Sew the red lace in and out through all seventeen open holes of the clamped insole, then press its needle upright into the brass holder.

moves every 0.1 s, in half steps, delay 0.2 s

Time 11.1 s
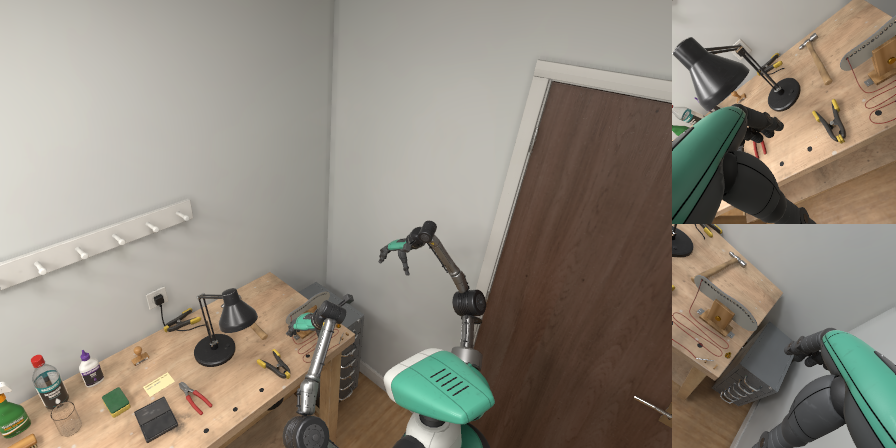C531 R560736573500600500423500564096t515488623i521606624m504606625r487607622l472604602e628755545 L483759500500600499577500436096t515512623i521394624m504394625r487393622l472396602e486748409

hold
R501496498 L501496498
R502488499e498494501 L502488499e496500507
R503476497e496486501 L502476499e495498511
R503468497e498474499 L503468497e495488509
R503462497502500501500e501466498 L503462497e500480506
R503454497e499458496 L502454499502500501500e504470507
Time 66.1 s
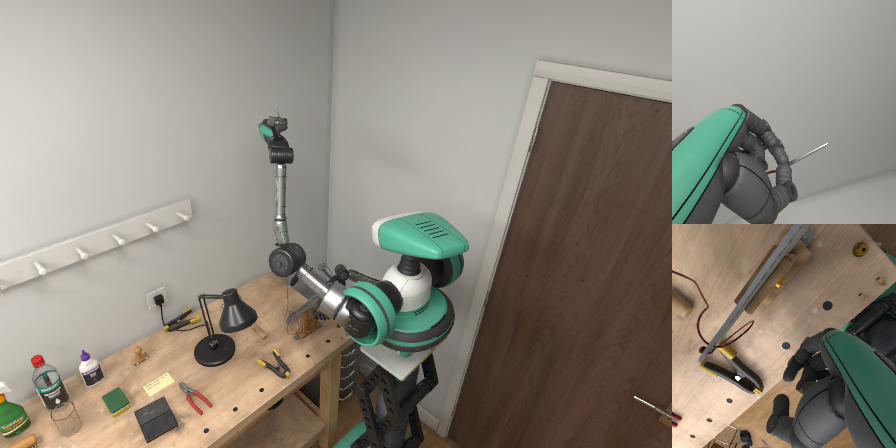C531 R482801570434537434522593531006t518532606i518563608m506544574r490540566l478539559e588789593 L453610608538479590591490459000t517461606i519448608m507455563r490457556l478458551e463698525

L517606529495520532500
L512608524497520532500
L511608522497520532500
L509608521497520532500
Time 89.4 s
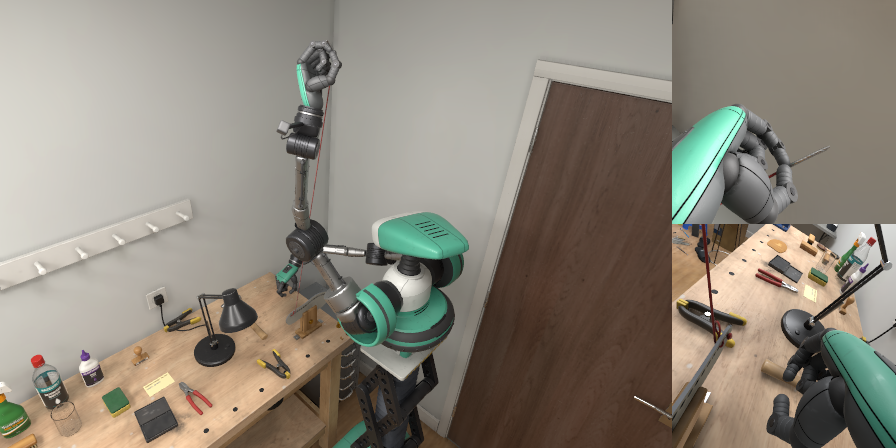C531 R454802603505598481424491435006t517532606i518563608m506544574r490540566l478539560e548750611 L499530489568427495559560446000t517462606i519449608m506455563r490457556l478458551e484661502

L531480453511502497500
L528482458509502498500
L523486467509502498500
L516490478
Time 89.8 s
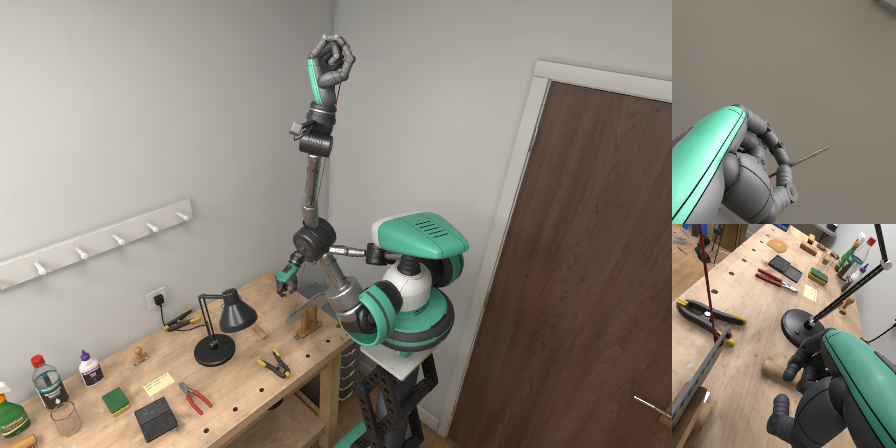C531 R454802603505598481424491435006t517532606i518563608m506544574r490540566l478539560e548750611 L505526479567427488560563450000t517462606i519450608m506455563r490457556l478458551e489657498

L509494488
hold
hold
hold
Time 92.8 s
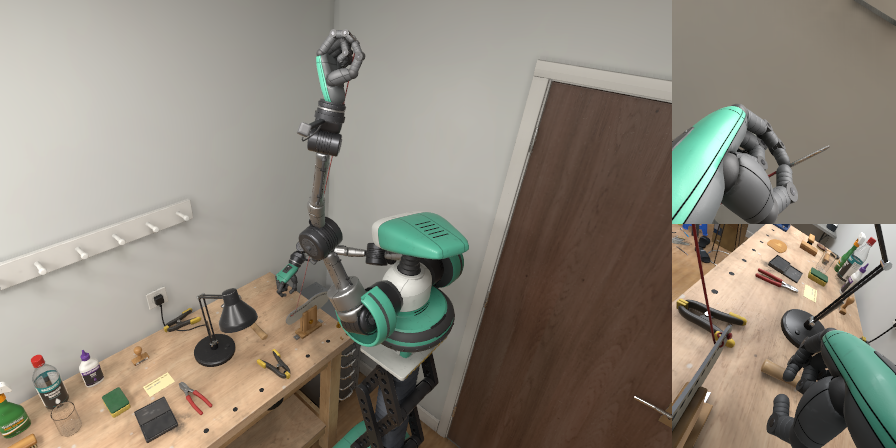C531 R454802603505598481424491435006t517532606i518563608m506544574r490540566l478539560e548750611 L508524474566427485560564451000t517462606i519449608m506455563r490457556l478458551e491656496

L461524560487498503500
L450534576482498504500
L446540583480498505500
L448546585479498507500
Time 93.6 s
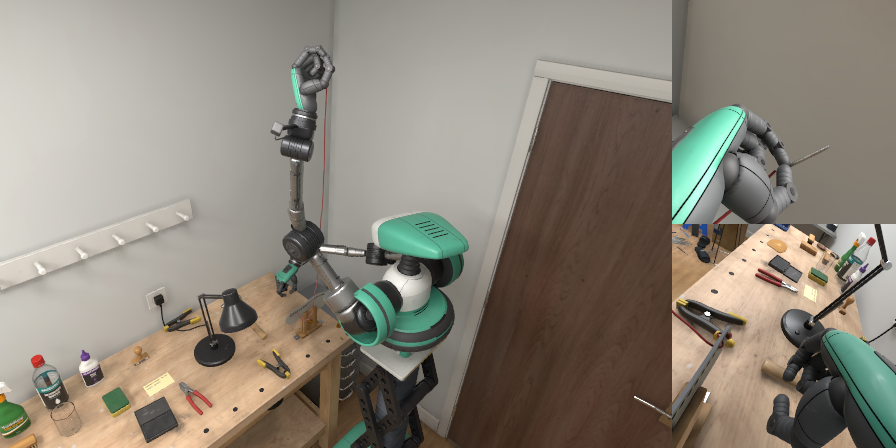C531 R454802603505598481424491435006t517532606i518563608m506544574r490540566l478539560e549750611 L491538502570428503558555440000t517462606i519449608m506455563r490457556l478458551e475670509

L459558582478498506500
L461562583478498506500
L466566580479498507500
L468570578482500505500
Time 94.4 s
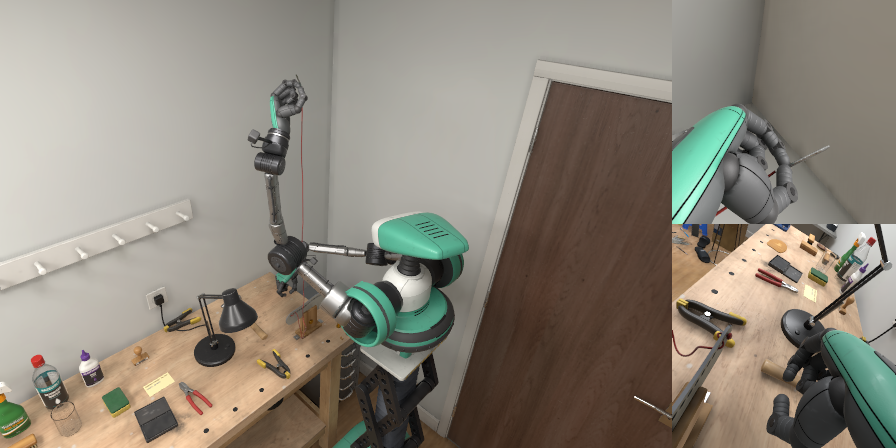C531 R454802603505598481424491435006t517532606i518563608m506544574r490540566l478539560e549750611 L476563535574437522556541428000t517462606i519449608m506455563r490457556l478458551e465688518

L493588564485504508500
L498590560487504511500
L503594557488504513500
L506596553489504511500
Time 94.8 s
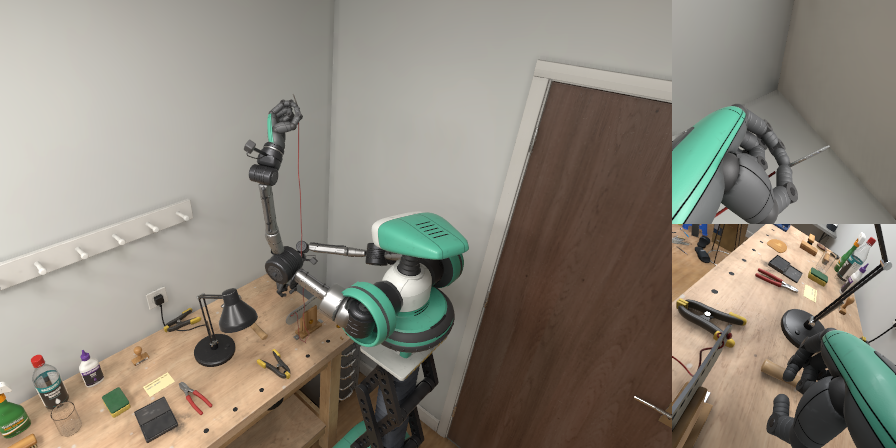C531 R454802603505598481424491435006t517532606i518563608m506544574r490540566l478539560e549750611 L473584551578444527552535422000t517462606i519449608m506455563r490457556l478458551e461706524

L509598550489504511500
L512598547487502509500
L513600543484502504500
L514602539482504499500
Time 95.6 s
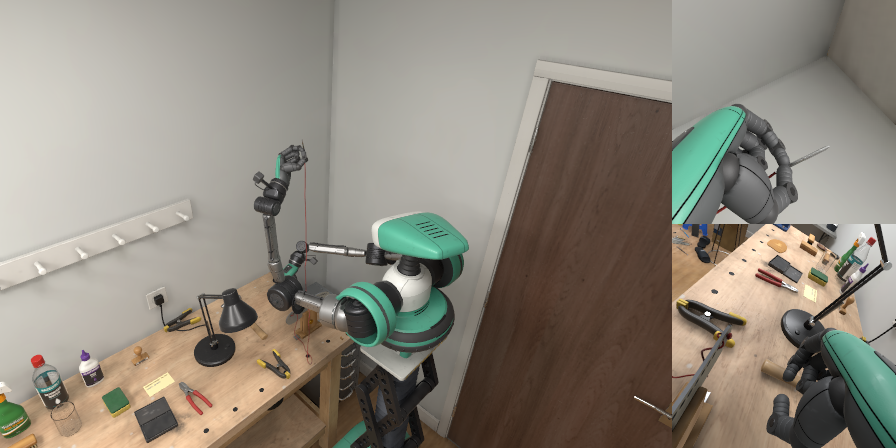C531 R454802603505598481424491435006t517532606i518563608m506544574r490540566l478539560e549750611 L478626570583455534546521414000t517462606i519449608m506455563r490457556l478458551e462740526

L520606532475504493500
L522606527473506493500
L523606523472506495500
L523606521472504495500
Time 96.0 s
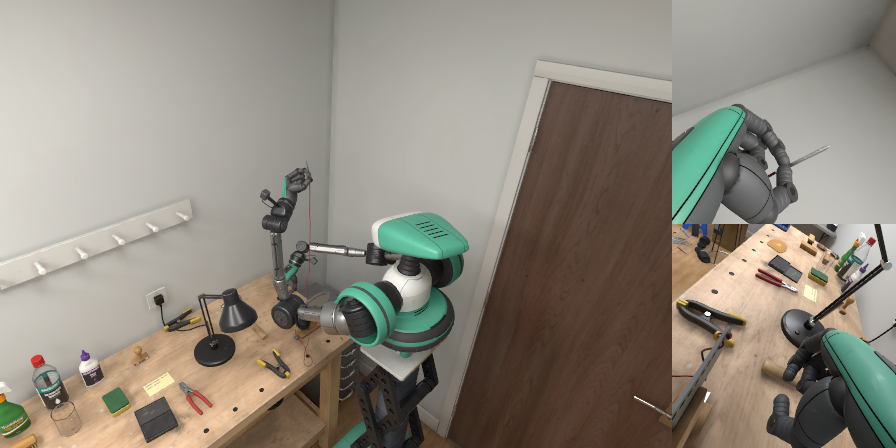C531 R454802603505598481424491435006t517532606i518563608m506544574r490540566l478539560e549750611 L482648577581456539545503411000t517462606i519449608m506455563r490457556l478458551e466755520

L524606519470504496500
L522606516468502495500
L521606514466502497500
L516606510464502496500
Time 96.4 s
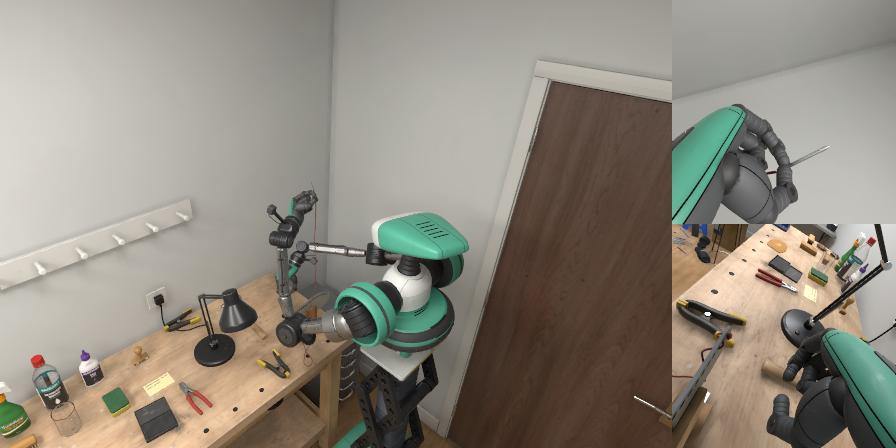C531 R454802603505598481424491435006t517532606i518563608m506544574r490540566l478539560e549750611 L486668581580460544542485410000t517462606i519449608m506455563r490457556l478458551e469765514

L510606503461504498500
L502606494461502498500e512526447
L498604485461500498500
L498604479461500500500
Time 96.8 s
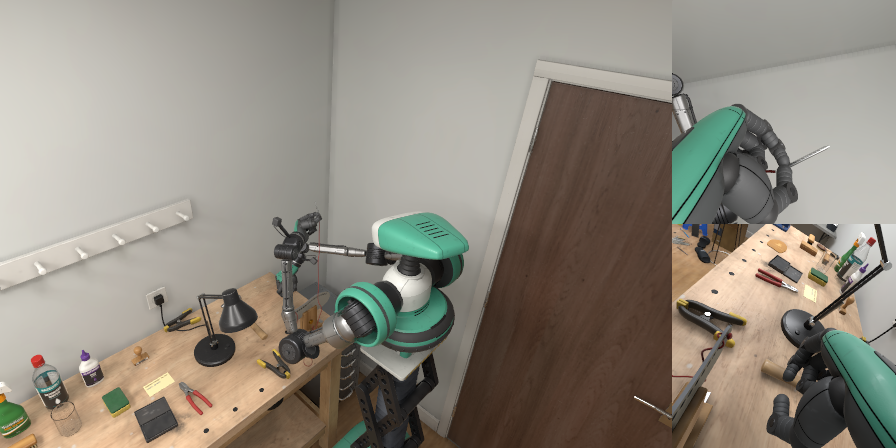C531 R454802603505598481424491435006t517532606i518563608m506544574r490540566l478539560e549750611 L489690584580469552540462417000t517462606i519449608m506455563r490457556l478458551e472773503

L496602476459502499500
L495600474459500499500
L495596474459498499500
L495596474459498499500
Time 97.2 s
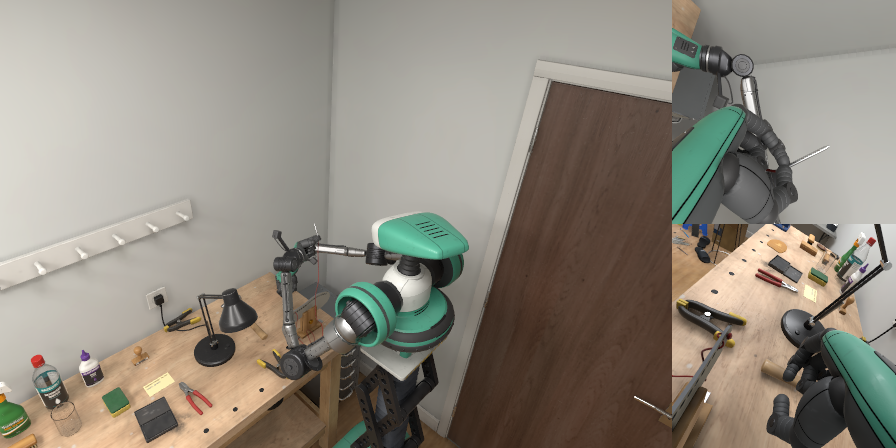C531 R454802603505598481424491435006t517532606i518563608m506544574r490540566l478539560e549750611 L488715579579486559539437433000t517462606i519449608m506455563r490457556l478458551e475777487

L494596476459498499500e508500455
L494596476461498498500
R501500498 L496596476461498498500
R501502496 L496598476459494497500
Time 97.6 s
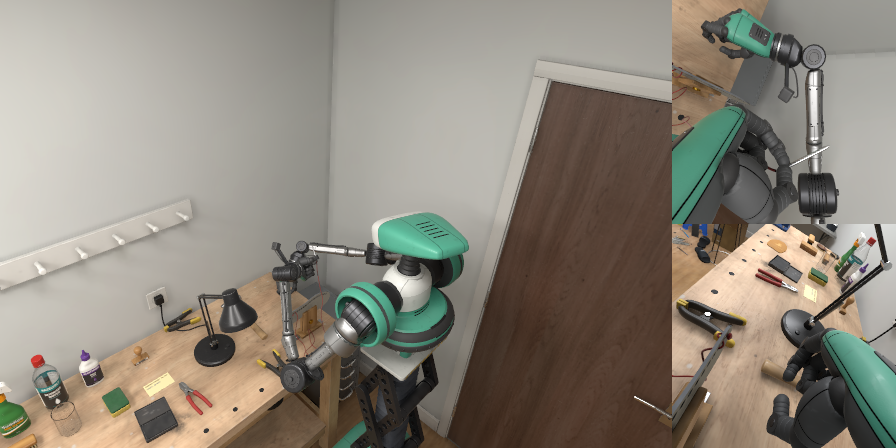C531 R454802603505598481424491435006t517532606i518563608m506544574r490540566l478539560e549750611 L487736574578503562539420455000t517462606i519449608m506455563r490457556l478458551e477778476

R504504493500498500500 L496600478459490497500
R508506486 L496604482464486496500
R511512476500496500500 L499606487466480495500
R515516467500494500500 L500606492471474494500
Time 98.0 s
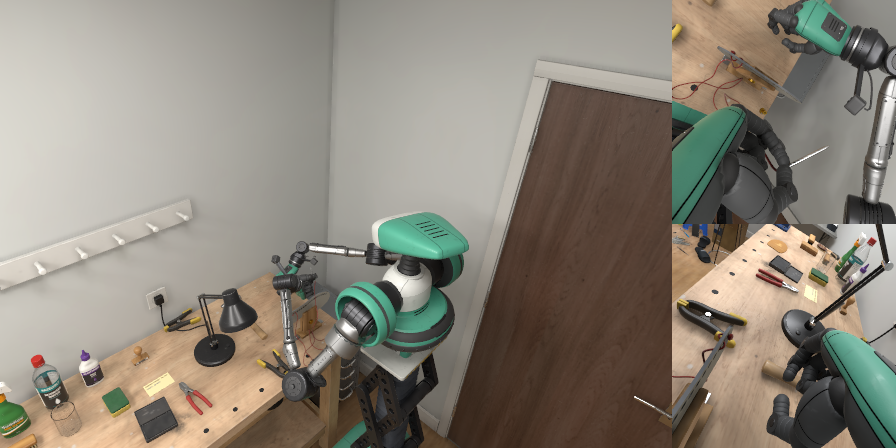C531 R454803602505598481425491435006t517532606i518563608m506544574r490540566l478539560e549751612 L486758569575518563538409481000t517462606i519449608m506455563r490457556l478458551e479777467

R517520461500492500500 L502606494472470495500
R520520458500492500500 L502606494475468493500
R519520460500492500500 L501606496477468494500e540516482
R518516463 L501600498481472493500t505484490i504516487
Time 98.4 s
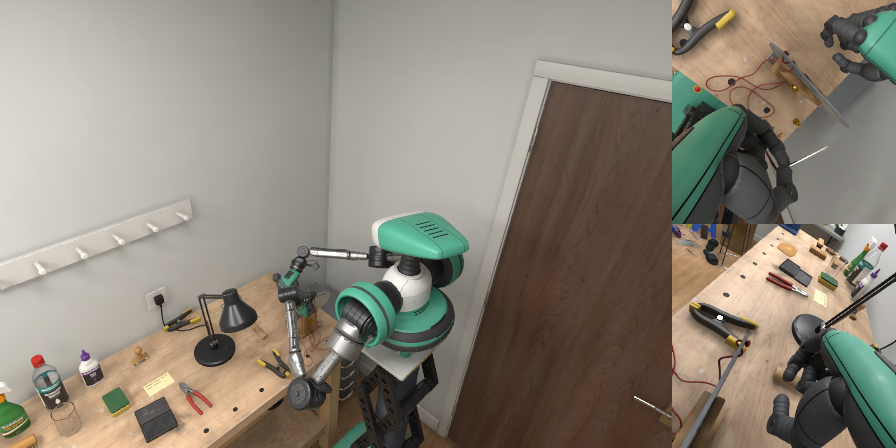C531 R457807595506598481428491431006t517532606i518563608m506544574r490540566l478539560e553756612 L485781568564529572534406507000t517462606i519449608m506455563r490457556l478458551e486778460

R516510471500496500500e516510509 L498592499483476493500
R513504481 L497576503488482497500
R511500491 L495560505492488498500
R506500493 L492540506
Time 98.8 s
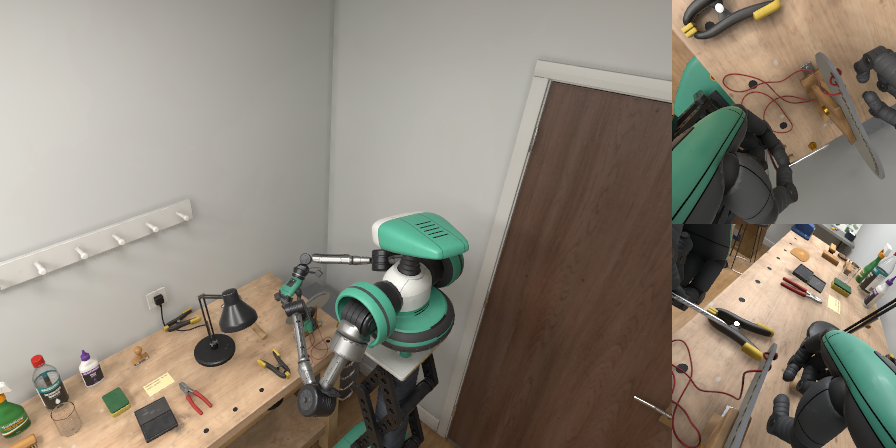C531 R461810588506598482430491429006t517532606i518563608m506544574r490540566l478539560e556759613 L485801568551535578527407525000t517462606i519450608m506455563r490457556l478458551e493782458

L495524505
R500500500 L497512503
hold
hold
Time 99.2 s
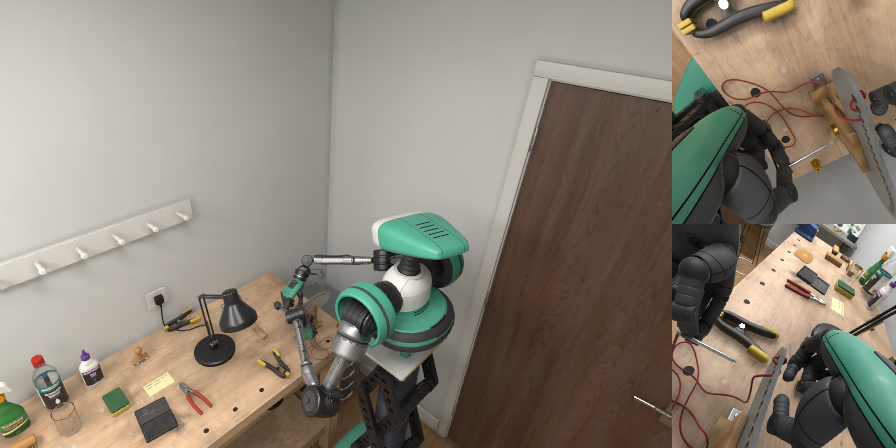C531 R462810587506598482430491429006t517532606i518563608m506544574r490540566l478539560e557759614 L483809569549537579525407528000t517462606i519450608m506455563r490457556l478458551e494783459

hold
hold
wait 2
L495500503
L492500506501502502500
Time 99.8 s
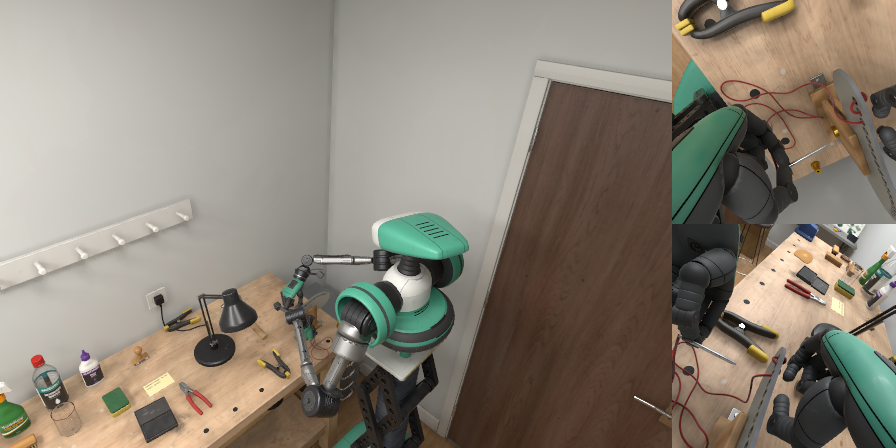C531 R462810587506598482430491429006t517532606i518563608m506544574r490540566l478539560e557759614 L483809569548537579525407528000t517462606i519450608m506455563r490457556l478458551e494783459

L488500513503504503500
R498500499 L483500518503504503500
L478500521503504503500
L478498521503504503500
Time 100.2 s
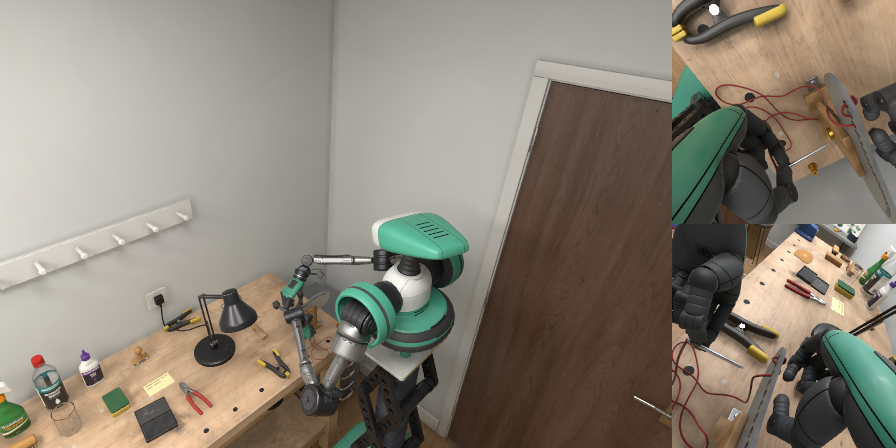C531 R462810587506598482430491429006t517532606i518563608m506544574r490540566l478539560e557759613 L481809572549536579527407526000t517462606i519450608m506455563r490457556l478458551e493783461

L483498518
L486500515
L486500515
L484500514
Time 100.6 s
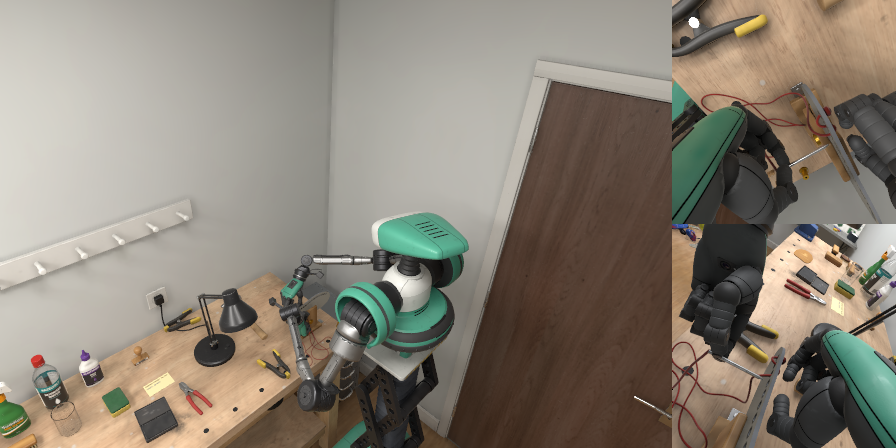C531 R462810587506598482430491429006t517532606i518563608m506544574r490540566l478539560e556759613 L477809576551536579529407524000t517462606i519450608m506455563r490457556l478458551e490784465

L483498518
L480500520
L483500518
L486500515
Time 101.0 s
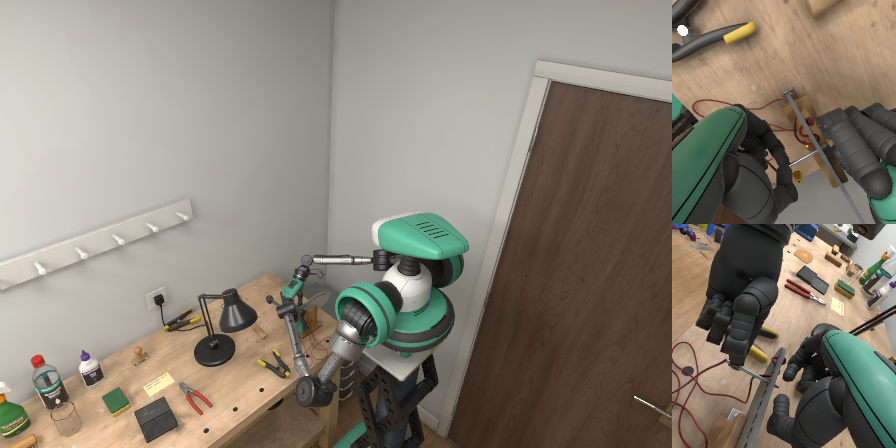C531 R462810587506598482430491429006t517532606i518563608m506544574r490540566l478539560e556759613 L474809579550536579529407524000t517462606i519450608m506455563r490457556l478458551e489784468

L489498509499500502500
L495498505
Lt503483489
L500500500
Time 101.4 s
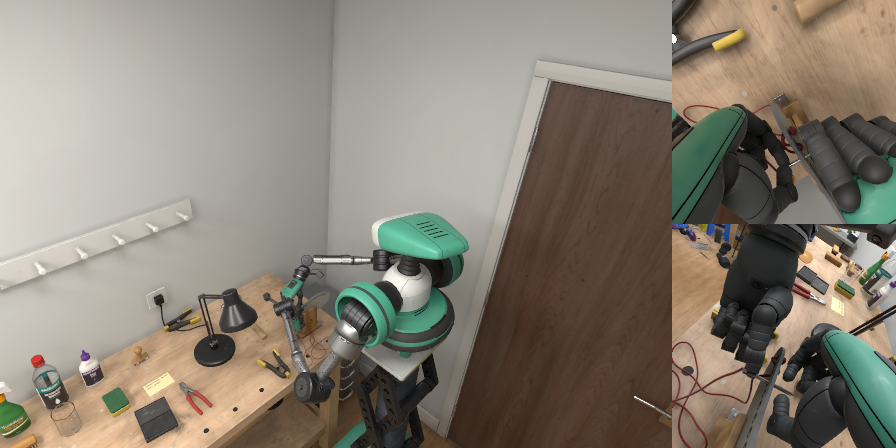C531 R462810587506598482430491429006t517532606i518563608m506544574r490540566l478539560e556759613 L471809581550536578529407524000t517462606i519450608m506455563r490457556l478458551e487784472

hold
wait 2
Rt500504500i500496500
Rt500505500i500495500
Ri501495500
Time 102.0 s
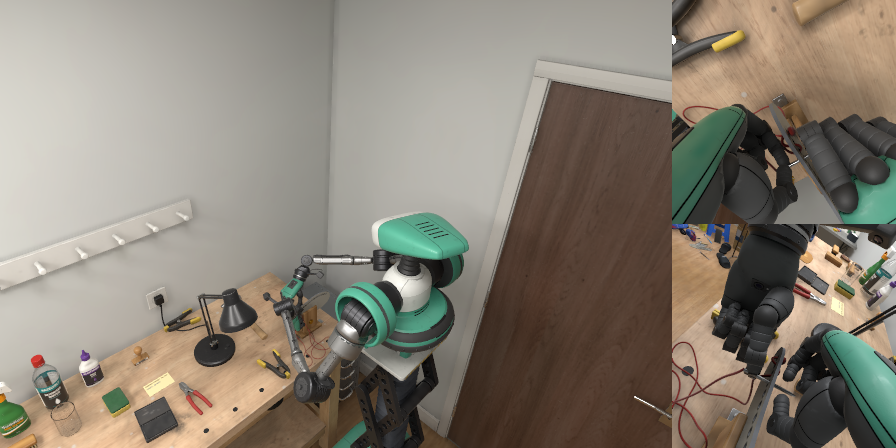C531 R462810587506598482430491429005t517533606i518562608m506544574r490540566l478539560e556759613 L471809581550536578529407524000t517462606i519449608m506455563r490457556l478458551e487784473

Ri501494500
Ri501494500
Rt500501500i500494500
Rt500502500i500496499
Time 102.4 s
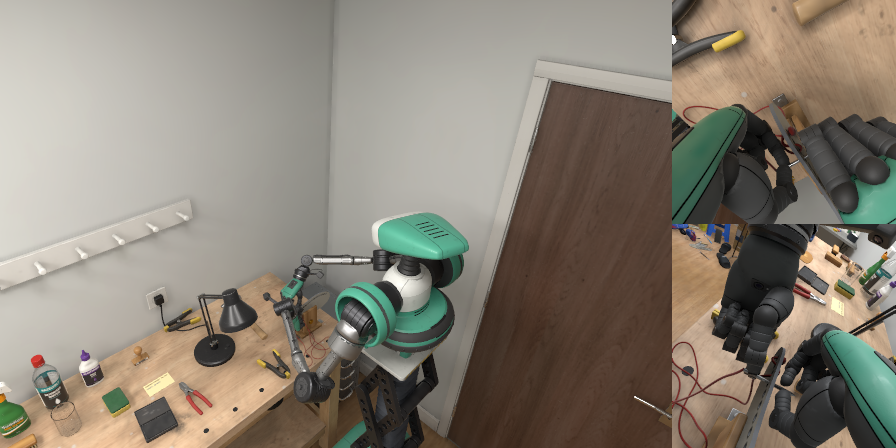C531 R462810587506598482430491429000t517537607i519555608m506544574r490540566l478539560e556759613 L471809581550536578529407524000t517462606i519449608m506455563r490457556l478458551e487784473

Rt500500499i500498498
Rt501506496i502493495m500500498r500501498l500501498
Rt502512491i503488491m500500497r500500497l501500497
Rt502515490i503486490m500500497r500500497l501501497
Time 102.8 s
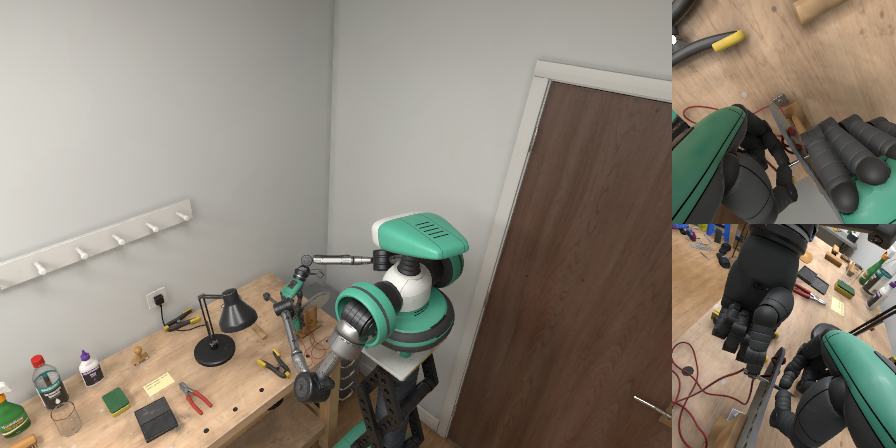C531 R462810587506598482430491429000t518537606i520551607m506544573r490540565l478539559e556759613 L471809581550536578529407524000t517462606i519449608m506455563r490457556l478458551e487784473

Rt502514492m500500497r500500497l501501497
Rt502515491i503486490m500500497r500500497
Rm500500497r500500497l500500498
Rm500500497r500500497l500500498
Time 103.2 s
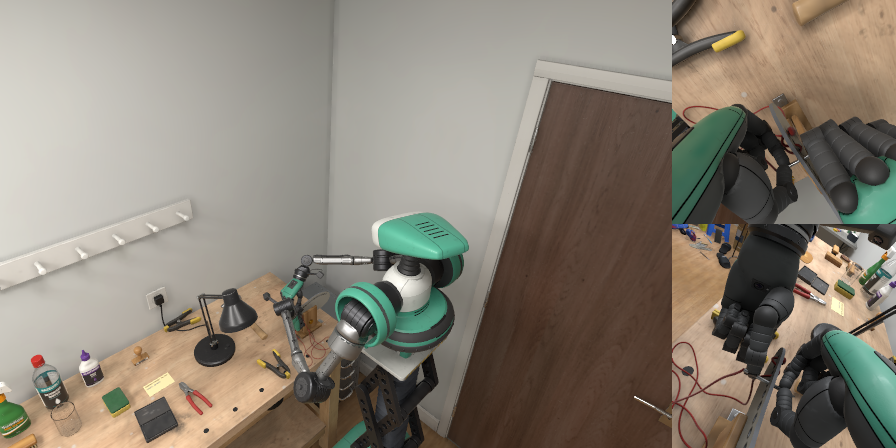C531 R462810587506598482430491429000t517538605i519551607m507544569r490540561l479540555e556759613 L471809581550536578529407524000t517462606i519449608m506455563r490457556l478458551e487784473

Lt503483490i504515488
Rm500500497r500501498l500501498 Lt502490494i502508493m500500502r500501502l500501501
Lt501500500i500496498m500501507r500502506l501501503
Lt500506500i498489499r500502508l501502507
Rm500501498r499501499l500501499 Lt500508501i498488500m500501508l501502507
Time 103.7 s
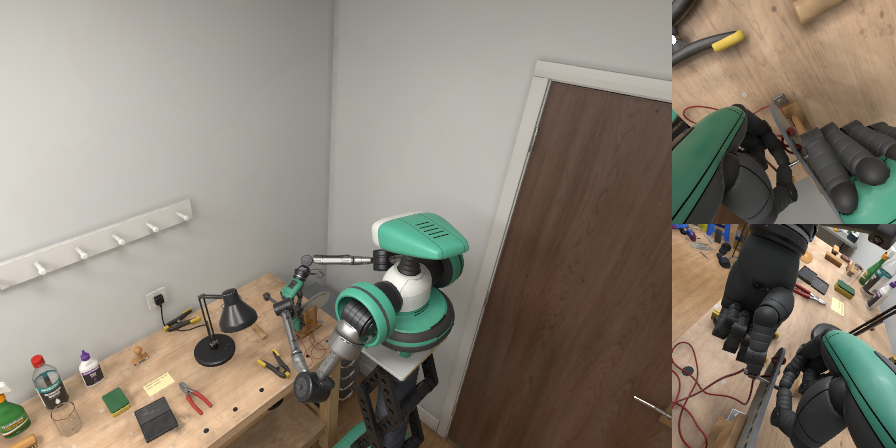C531 R462810587506598482430491429000t517538605i519551607m507544566r490540558l479540553e556759613 L471809582550536578529407524000t517462606i519449608m506455563r490458557l478458551e487784473

Li499492501r500500504
Lt500502500r500500502l500500502
Rr500501499l500500499 Lm500500502
Li500501500m500500501
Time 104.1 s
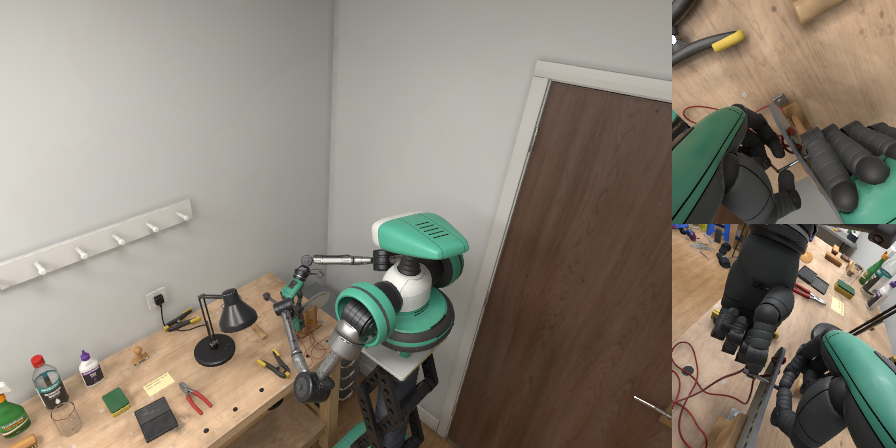C531 R462810587506598482430491429000t517538605i519551607m507545563r490542557l478542552e556759613 L471809581550536578529407524008t517469606i518437608m506456573r490460566l479461559e487784473

hold
L501498498
L498496493
R499500502 L495494486500502500500
R494500507 L493488479499506502500
R489498511500502500500 L492480475500510506500
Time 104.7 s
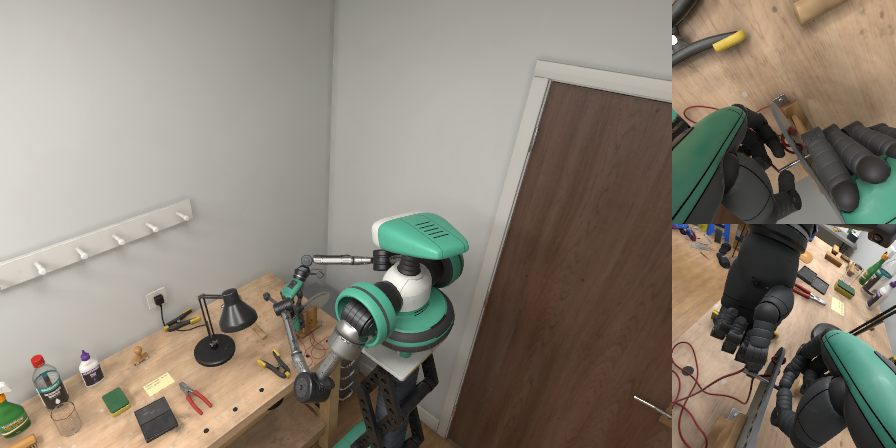C531 R462810587506598482430491429000t517538605i519551607m507545563r490542556l478542551e556759613 L471809581550536578529408524007t517469606i518438608m506456574r490460566l479461559e487784472

R483496518499504502500 L492474477499518510500
R483494524499508502500 L491470479499524512500
R486492527499514502500 L492466483500528515500
R491488527501522502500 L494466484500530516500
